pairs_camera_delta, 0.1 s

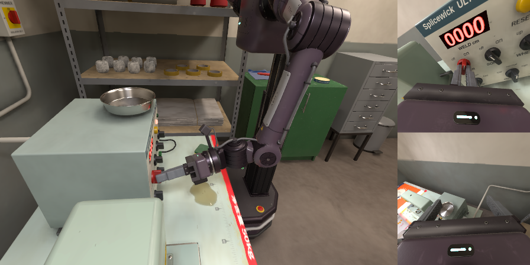R -146 -555 662, -71 62 -34, -63 -33 70, 110. L -97 116 518, -95 28 -10, -11 -2 99, 10. Camera 503, 5 -86 -51

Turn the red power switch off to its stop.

R: position x=+0 y=+0 z=+0 rotation rx=-0.1 ry=+0.0 rz=+0.0 | L: position x=+0 y=-1 z=+2 rotation rx=+0.1 ry=+0.1 rz=+0.0 grip=-3
